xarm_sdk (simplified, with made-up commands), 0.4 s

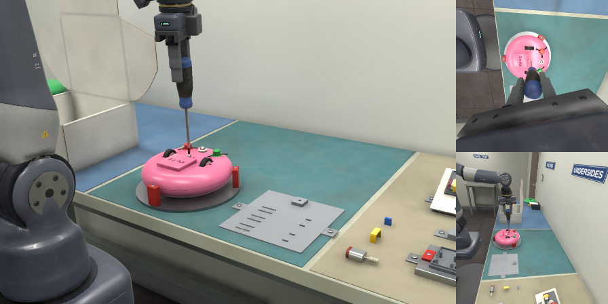R 424 -2 248, 4 4 -100, 94 34 5, 33. Base. Camera -317 -677 464, 74 57 -36, 59 -80 -5
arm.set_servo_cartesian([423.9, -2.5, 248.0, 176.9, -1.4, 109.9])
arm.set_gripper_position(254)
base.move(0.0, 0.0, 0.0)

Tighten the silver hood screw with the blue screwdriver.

arm.set_servo_cartesian([421.4, -5.6, 247.1, 176.8, -1.1, 162.1])
arm.set_gripper_position(183)
base.move(0.0, -0.1, 0.0)
